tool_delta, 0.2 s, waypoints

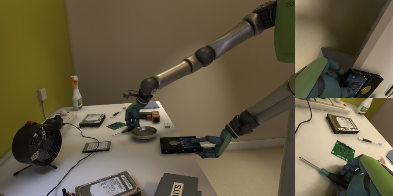R -82 357 896, -2 99 -11, -63 7 77, 33, tips 15 22 124, 21 71 125, 4 70 124, -12 71 122, -28 74 109. L 166 369 704, -96 6 29, 0 -98 18, 11, tips 16 -30 126, 22 -57 124, 5 -54 121, -14 -55 120, -28 -62 109. Camera 373, -1 24 97, 100 4 0

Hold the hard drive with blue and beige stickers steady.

R500500502500500500501t499500500i500500500m499501501r500500500l500500500 L501498500500500500489t502477494i499508497m500508496r502501500l501500500
